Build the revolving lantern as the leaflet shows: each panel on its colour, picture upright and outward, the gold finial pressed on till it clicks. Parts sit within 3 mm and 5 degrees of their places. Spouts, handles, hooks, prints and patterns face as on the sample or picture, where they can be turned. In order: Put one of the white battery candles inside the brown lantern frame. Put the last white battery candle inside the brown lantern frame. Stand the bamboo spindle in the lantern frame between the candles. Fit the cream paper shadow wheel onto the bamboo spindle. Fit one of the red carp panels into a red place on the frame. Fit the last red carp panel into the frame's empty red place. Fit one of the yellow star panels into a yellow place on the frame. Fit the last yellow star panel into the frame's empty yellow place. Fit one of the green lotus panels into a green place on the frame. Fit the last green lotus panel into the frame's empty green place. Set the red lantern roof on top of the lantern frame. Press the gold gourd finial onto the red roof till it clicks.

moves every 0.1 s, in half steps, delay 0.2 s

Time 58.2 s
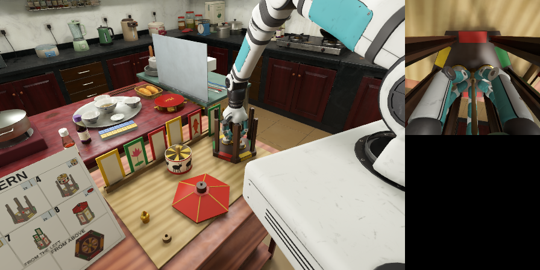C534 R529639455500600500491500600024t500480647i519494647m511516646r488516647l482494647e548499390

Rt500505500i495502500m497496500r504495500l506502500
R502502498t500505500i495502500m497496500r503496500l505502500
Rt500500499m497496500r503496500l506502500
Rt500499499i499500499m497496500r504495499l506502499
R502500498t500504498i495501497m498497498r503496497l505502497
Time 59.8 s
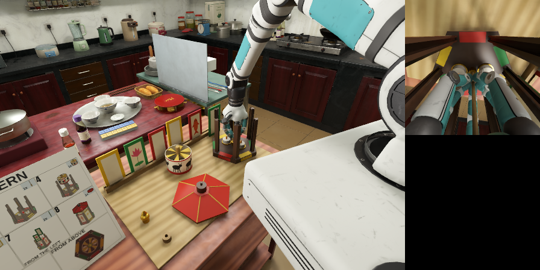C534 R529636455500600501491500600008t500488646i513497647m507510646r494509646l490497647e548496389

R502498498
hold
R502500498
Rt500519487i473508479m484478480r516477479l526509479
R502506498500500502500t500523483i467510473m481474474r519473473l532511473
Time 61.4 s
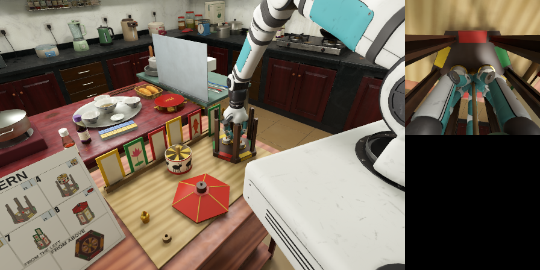C534 R529640455499600500491499600007t500489645i512497646m507510646r494509646l490498646e548500391

hold
R502506496t500513492i481505488m489485488r511485488l517506488
R502504496t500501500i499500500m500499500r500499500l501500500
R502502498t500499500i501500500m501500500r499500500l499500500
Rm501500500
R502502498t500500499i500500499m500500499r500500499l500500499
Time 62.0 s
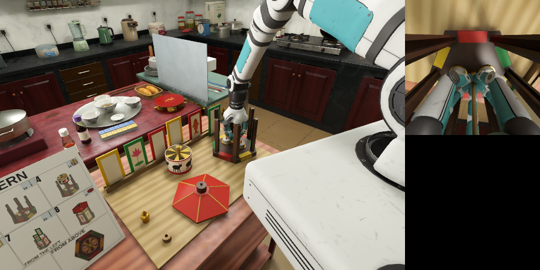C534 R529640455499600500491499600010t500488646i513497646m508511646r493510647l489497647e548500391

R502498498t500499499i500500499m500501499r500500499l500500499
Rt500495499i504498499m502504499r498504499l496499499
Rt500491500i507497500m504507500r495507499l490497499
Rt500492501i507496501m504506501r494508500l491496500
Rt500496502i504498501m503503501r496504501l494497501
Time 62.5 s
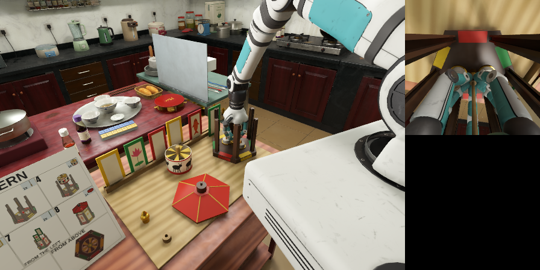C534 R529641455499600500491500600015t500484645i516496646m509513646r492512646l487496646e548500391

Rt500499501l498499501
hold
R502494500
R502478500
R502458498
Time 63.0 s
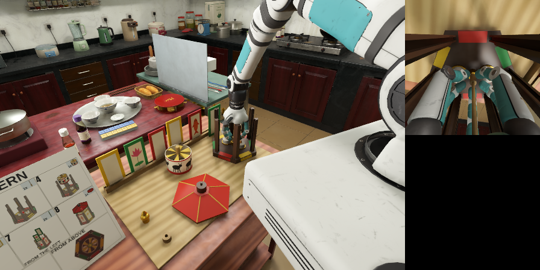C534 R529640455499600500491500600028t500479647i521494646m513518646r487518647l479493647e548500391

R500436498
R500422498
R502414498
R502412500
R502412500
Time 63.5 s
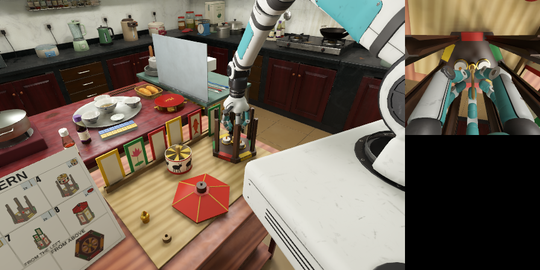C534 R529623455499600501491499600028t500479646i521494646m513518646r487518647l479493647e550487386

R498416496498498500500
R472424485498492500500
R439434471500486500500
R411450458500480500500
R397466452500476498500
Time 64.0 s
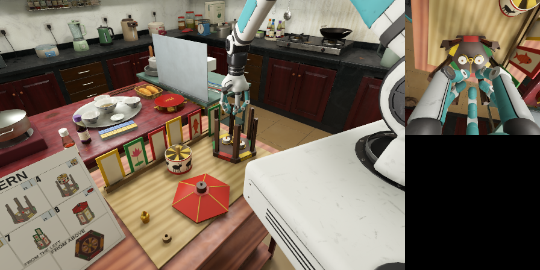C534 R523602452498600500486499599028t500479646i521494646m513518646r487518647l479493647e549474377

R393486448500472498500
R391506448500472500500
R397532450500472502500
R405552454500472500500
R411568458500472500500
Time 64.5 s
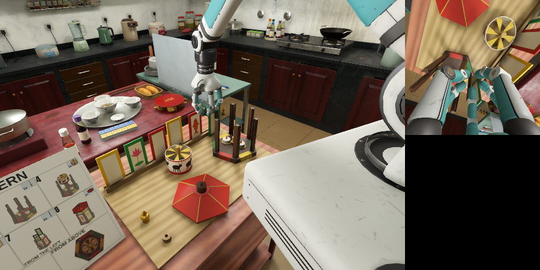C534 R494601438500600500462499592028t500479646i521494646m513518646r487518647l479493647e535474371

R415574460500474500500
R425570464500478502500
R439558469500480502500
R464546481500488502500
R484534490500494502500
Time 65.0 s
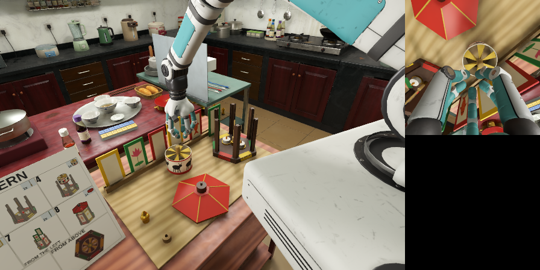C534 R472620429500600500442500581028t500479646i521494646m513518646r487518647l479493647e520488371

R498518496
hold
hold
hold
hold
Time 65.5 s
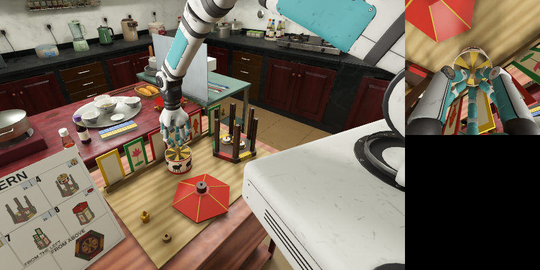C534 R469625427500600500440500580028t500479646i521494646m513518646r487518647l479493647e518492371

hold
R502508500t500498500i501499500m501501500r500501500l499499500
R502520498
R502526498t500499500
R502526500
R504524498
R502518498
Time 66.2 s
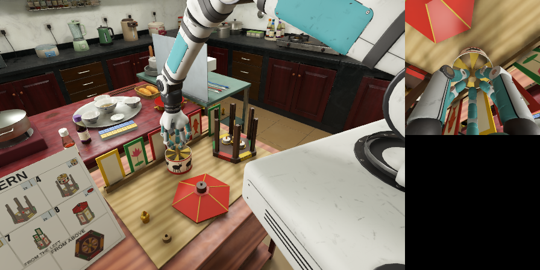C534 R469629427500600500440500580030t500477646i522493646m514518646r487518647l478493647e517496372

R502510498
hold
hold
hold
hold
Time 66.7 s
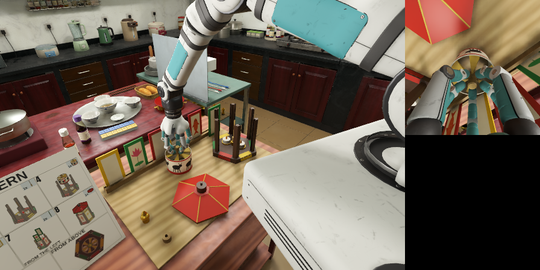C534 R469633427500600500440500580030t500477646i522493646m514519646r487518647l478493647e517498373

R502498500t500501500i499501500m499499500r501498500l502501500
Rt500505500i496502500m497496500r503496500l505502500
R502500500r503496500
Rt500505500i495501500m497496500r503496500l505502500
R504500498t500505500i495501500m497496500r503495500l505502500
Rt500505500i495501500m497496500r503495500l505502500
Rt500505500i495502500m497496500r503495500l505502500
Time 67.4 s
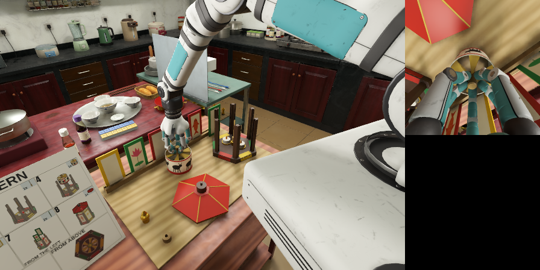C534 R469634427500600500440500580018t500483647i517494647m510514647r490514647l484495647e517498373

Rt500500499i495502500m497496500r501499500l501500500
R502494500t500504498i495502497m497496497r504495496l506502497
R502480500t500509495i489504493m493490493r508489492l513504492
R504460500t500510495i487504491m492489491r509487491l515505491
R516436504
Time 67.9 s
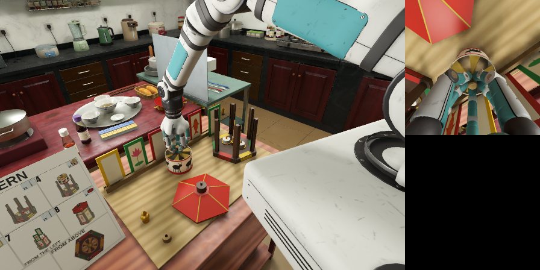C534 R469632427500600500440500580013t500486647i514495647m509512647r492512647l486495647e517497373

R532420511
R546404519i488504493m493490493l513505492
R554394523500498500500
R559388527i487504492r508487491l514505491
R561388525498498498500t500511494i486505491m491488491r509486490l516506490
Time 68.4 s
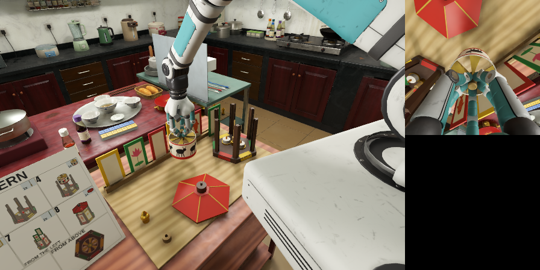C534 R478610431499600501439499579012t500486646i514495646m508511646r492511647l487496647e526480370

R561388525498498498500t500512493i484505490m490486490r510484489l517506489
R563390525500498498500i483506489m490486489r511484488l518506488
R569396529500498500500
R577410534500498500500
R593450542500498498500
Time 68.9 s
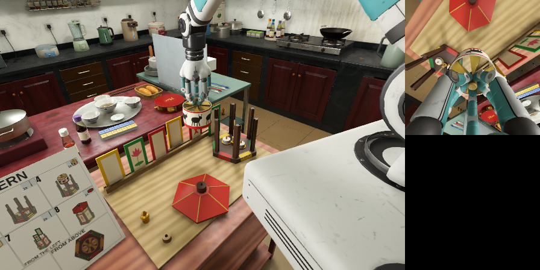C534 R494581439500600500438499578012t500486646i513495646m508511646r492511647l487496646e539464364

R607492546500496498500
R613526548t500510494i486505491m492488491r508486490l515506490
R607542546500498500500t500508496i488504493m493490494r507488493l512505493
R585558536t500509495i487504492m493490493r507487492l513505492
R561566525t500510494i485504491m491488491r508486490l515506490
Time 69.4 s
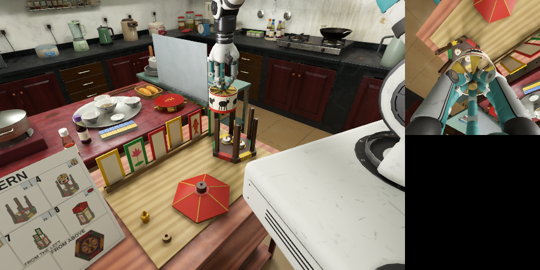C534 R521580451500600500436500577012t500486646i514495646m508511646r492511647l487496646e551464369

R530572513t500512493i484505490m490486490r510484489l517506489
R510576504t500510494i485505491m491488491r509485490l515506490
R500578498t500511493i484505489m491486490r509484489l517506489
R500572496t500508496i488504493m493490494r507488493l512505493
R502558496
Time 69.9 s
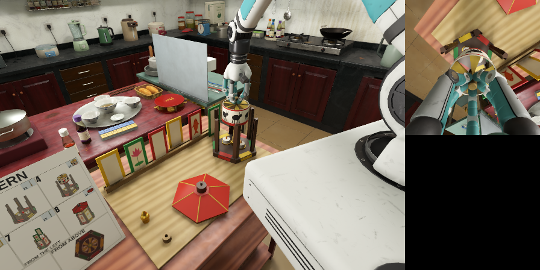C534 R529600455500600500436500576012t500486646i513495646m508511646r492511647l487496646e552474378

R502540498
R502520498m493490493r507487492l513505492
hold
hold
hold
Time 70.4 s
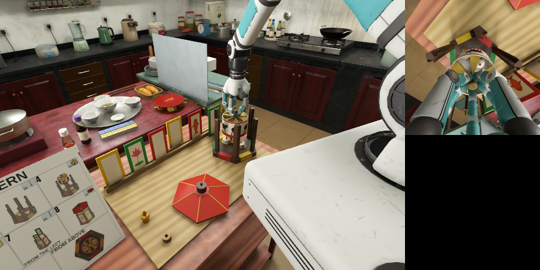C534 R529610455500600500436500576012t500486646i514495646m508511646r492511647l487496647e551479381

R502506500
R500516500502500498500
R500518498
R500516498500500498500
R502512498500500498500
R502512500
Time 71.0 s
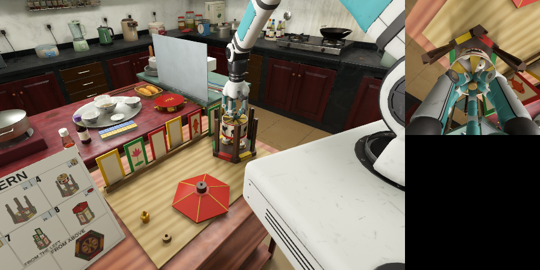C534 R529613455501600501436500577012t500486646i514495646m508511646r492511647l487496647e550481382

R502510498
R502510498
hold
hold
hold
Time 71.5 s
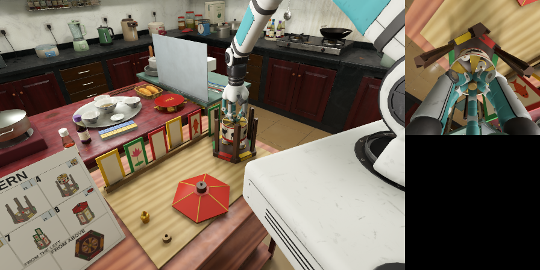C534 R529616455502600501436501577012t500486646i514495646m508511646r492511647l487496647e549483383

R504500498t500507496i491503495m495493495r505490494l510504494
Rt500502499i497501498m498497498r502497498l503502498
Rt500499500i501500500m500501500r500501500l499500500
hold
R502498498t500499500i501500500m500501500r499500500l499500500
R502496498t500499500m501500500r499500500l499500500
Rt500497500i503499500m502502500r498502500l497499500
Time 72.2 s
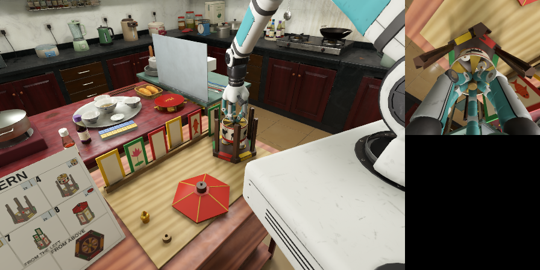C534 R529616455502600501436501577015t500485647i515495647m509513647r491513647l485495647e549483383

Rt500493500i506498500m504505500r495506499l493498500
Rt500490500i509497500m506508500r494508499l491497499
Rt500491500i509497500m506508500r494508500l491497500
Rt500494500r496506500
R502492500
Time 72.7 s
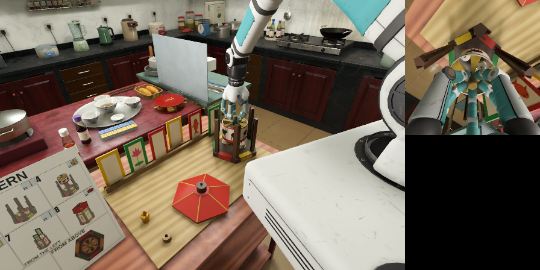C534 R529616455502600501436501577030t500476647i521493646m513518646r487518646l479493646e549483383

R502478500
R502462498
R502450498
R500452498
R502462498
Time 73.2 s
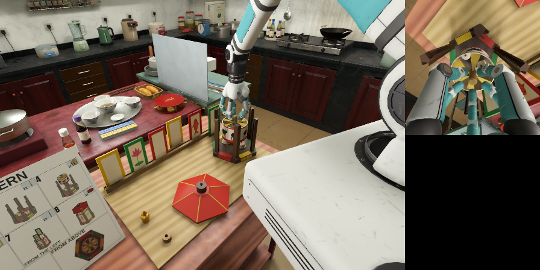C534 R529611455502600501436501577040t500472647i526491646m516522647r484523646l474491647e550479381

R502478498
R502490500
hold
hold
hold
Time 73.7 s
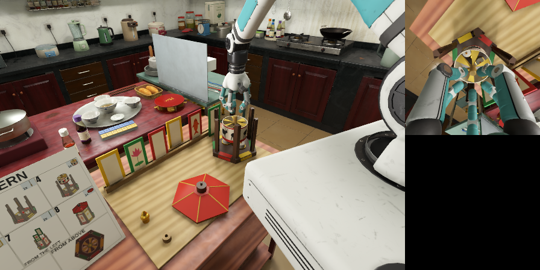C534 R529604455502600501436501577040t500472647i526491646m516522647r484523647l474491647e551476379

Rt500497501i505499502m502503501r498502501l495498501
Rt500482505i520494505m510515505r490514505l474491505
Rt500460505i558481500m523533505r476532505l448483502
Rt500448501i576475485m531542501r469542501l429477488
Rt500455496i565479479m526536496r474536496l438480480
Rm518523494r483524494l465489484
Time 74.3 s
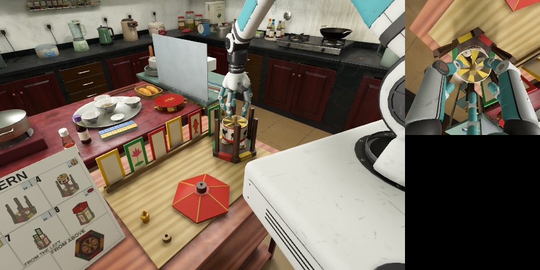C534 R529604455502600501436501577107t500437652i573476651m535549653r464549653l429477651e551476379

Rt500488496
Rt500496498i506498495m504505498l491497492
Ri504499497
R492496496t500504500i503499498m498498500r502498500
R474494493t500508500m496495500r504495500
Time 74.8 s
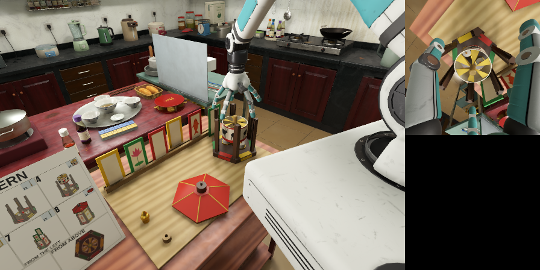C534 R529604455502600501436501577158t500410647i611464630m553572647r447572647l390464632e551476379

R448490487500498500500t500511500m494492500r506492500
R420488480t500511499m494492499r506491499
R397486476500498502500t500509499m494492499r506491499
R385488474500498502500t500506500m494492500r506492500
R381490472500496502500t500505500m494491500r506492500
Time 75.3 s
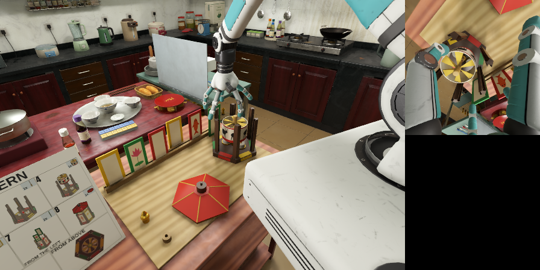C534 R512602451502600501435501576136t500424646i613464629m545562647r455561647l388463629e543476377

R377494473t500505500m493491500r507491500
R377496473500498502500t500506500m493491500r507490500
R379500473500498502500t500507500m493491500r507490500
R381506472t500508500m493491500r507491500
R381516472498496502500t500508500m493490500r507491500
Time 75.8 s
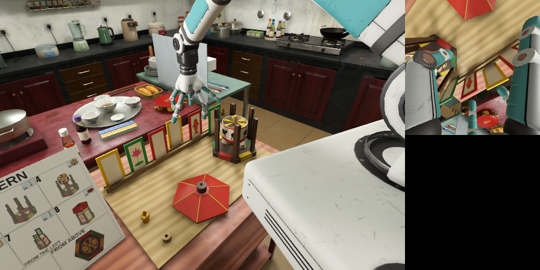C534 R478601444501600501433500574110t500433646i613464629m536549647r465549647l388463629e527483373

R389524474t500509500m493490500r507490500
R404530478500498502500t500508500m493490500r507490500
R430532483t500509500m493490500r507490500
R462530491t500509500m493490500r507490500
R486522496t500511500m493490500r507490500
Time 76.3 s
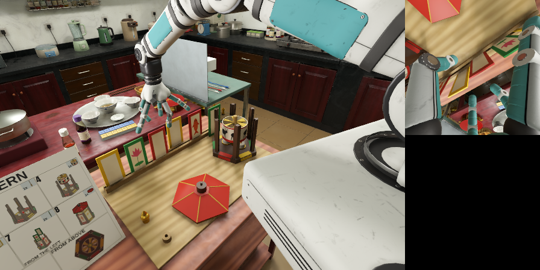C534 R450608438501600500432501573079t500445646i613464629m526535647r475535647l388463629e513501371

Rt500511500m493490500r507490500
Rt500511500m493490500r507490500
R504496498500498502500t500511500m493490500r507490500
Rt500511500m493491500r505494500
Rt500512500m496495499r504495499
